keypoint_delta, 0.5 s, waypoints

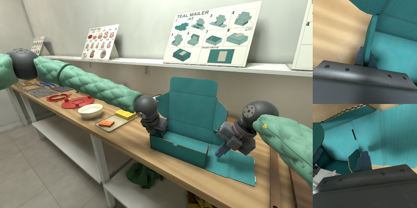R 228 388 421, -36 91 22, 78 42 -47, 0. L 6 398 572, 25 88 41, 86 0 -51, 9. Base. Camera 1229, -1 39 92, 100 3 0

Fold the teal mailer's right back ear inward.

R588491548525504519533505514 L499500499494499506508499497 B500500500
